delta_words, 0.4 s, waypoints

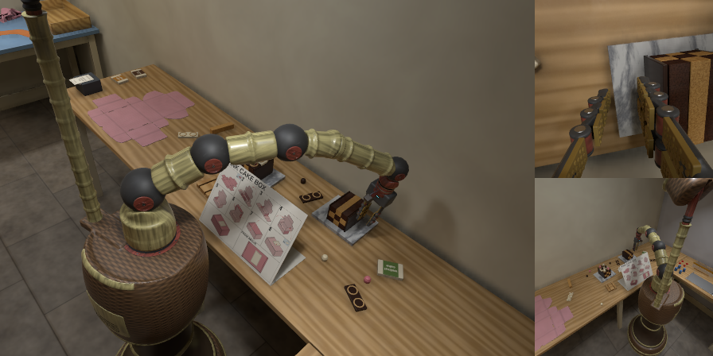R 457 1093 1068, -11 99 12, -63 -16 76, 32. Base. Camera 1222, 4 65 76, 100 -7 0

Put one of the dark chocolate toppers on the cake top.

R left 33 down 20 near 101 tipnear 3 cw 9 tipright 1 open 43 B500500500
